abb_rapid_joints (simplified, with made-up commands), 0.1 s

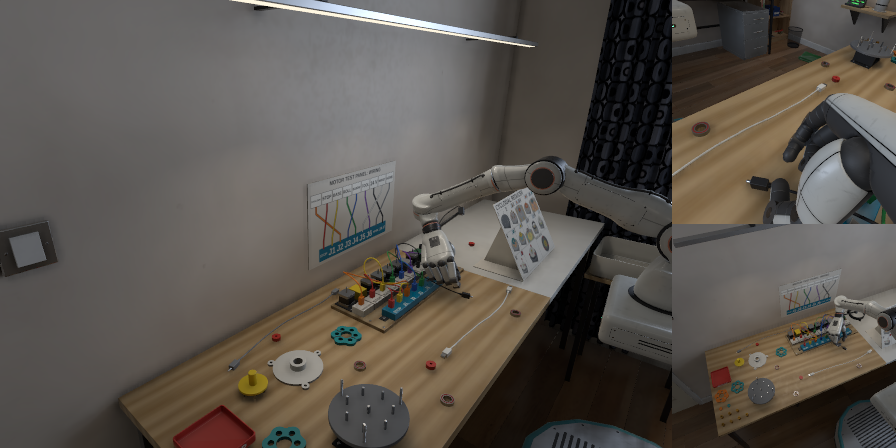R joints 2 67 54 -114 -121 111, 598 46 51, -43 -16 -89, -38 93 1, 13, tips 24 43 155, 24 91 157, 9 62 106, -14 57 94, -31 56 85. Torso joints 536. Base. Camera 191 1267 717, 57 -75 -35, -80 -61 1
MoveAbsJ [2.3,66.7,54.0,-114.3,-121.4,111.4], v10, fine, tool0;
g_MoveTo 12.7;
Set_thumb [24.4,42.5,154.5];
Set_index [24.4,91.3,156.8];
Set_middle [8.5,61.9,105.6];
Set_ring [-14.0,57.3,93.8];
Set_little [-30.5,55.6,84.8];
Set_torso [535.7];
Set_base [0.0,0.0,0.0];

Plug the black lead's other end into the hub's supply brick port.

MoveAbsJ [2.3,68.4,51.9,-114.7,-120.9,110.9], v100, fine, tool0;
g_MoveTo 12.6;
Set_thumb [24.4,41.9,154.8];
Set_index [24.2,90.2,156.6];
Set_middle [8.3,62.2,106.0];
Set_ring [-14.0,57.3,93.9];
Set_little [-30.3,55.7,84.9];
